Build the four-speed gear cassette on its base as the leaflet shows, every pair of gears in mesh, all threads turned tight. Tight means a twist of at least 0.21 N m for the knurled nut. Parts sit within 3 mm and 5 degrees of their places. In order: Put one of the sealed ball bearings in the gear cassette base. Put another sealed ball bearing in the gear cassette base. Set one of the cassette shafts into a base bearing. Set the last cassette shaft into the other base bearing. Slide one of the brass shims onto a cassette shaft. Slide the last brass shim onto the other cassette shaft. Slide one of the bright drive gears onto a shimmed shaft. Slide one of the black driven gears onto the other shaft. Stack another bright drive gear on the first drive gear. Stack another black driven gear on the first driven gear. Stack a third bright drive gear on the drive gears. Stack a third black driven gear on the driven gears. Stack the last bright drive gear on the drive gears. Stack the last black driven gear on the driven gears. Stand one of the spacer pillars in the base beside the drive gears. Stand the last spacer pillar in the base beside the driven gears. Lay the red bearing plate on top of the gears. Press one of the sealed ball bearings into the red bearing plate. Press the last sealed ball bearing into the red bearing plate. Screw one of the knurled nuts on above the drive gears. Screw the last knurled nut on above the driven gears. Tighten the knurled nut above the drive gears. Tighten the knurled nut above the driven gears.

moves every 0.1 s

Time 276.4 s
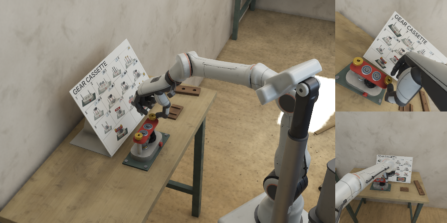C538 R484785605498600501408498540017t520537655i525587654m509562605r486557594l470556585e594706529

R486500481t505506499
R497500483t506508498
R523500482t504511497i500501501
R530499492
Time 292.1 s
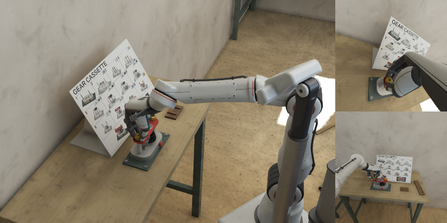C538 R473780574498600503442496582018t521545676i535583677m508585678r486561579l469559572e599705525

Rt495499500i500501500m500501500
Rt497499499i500502499
Rt498499499i500502499m500501499
Rt499498500i500503500m500502500
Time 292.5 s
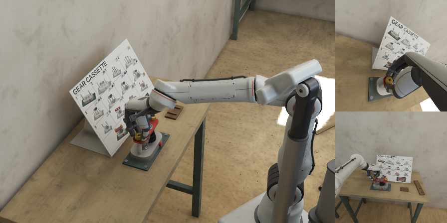C538 R473780574498600503443496582023t517543675i535586677m508587678r486561579l469559572e599705525

R501499500500498500500t501495501i499507501m500507500r500498505l501498505
R501499500500495500500t503496501i499507501m500507500
R501499501500491500500t503499501m500504500r500497509l501497508
R501498501500488501500t503501500i500501500r500499506l500499505
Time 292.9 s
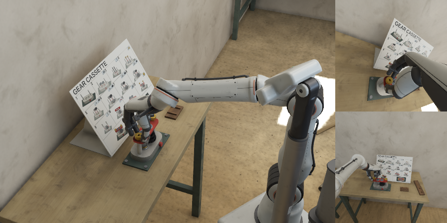C538 R473780574498600503435497576033t520539677i534593678m508594678r486558587l469556579e600705525

R502499501500485501500m500499500r500501505l500500504
R502499500500483500500t501500500r500500503l501500502
R501499501500482500500r500500503l501500502
R501499501500482501500r500499502l501500502
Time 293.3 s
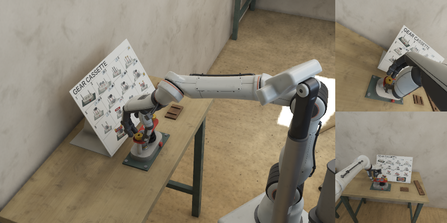C538 R473780574498600502417497556032t521540677i534593678m508593678r486559592l470556583e602706524

R501499501499482501500r500499502l500500502
R501498501499482501500l500499502
R501498501500483501500r500499501
R502499500500483501500
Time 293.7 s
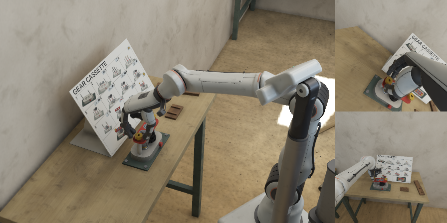C538 R474780574497600502405497532032t521540677i534593678m508593678r486557594l469555585e602706524

R502499500499483501500
R501499501499482500500
R501500501500482500500
R501500501500483501500
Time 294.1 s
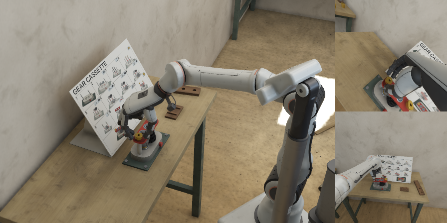C538 R474780574497600501400497505032t521540677i534593678m508593678r486557594l469555585e599705525

R501499500499484501500
R500499500499486500500
R501500501500490500500
R501500501500494500500
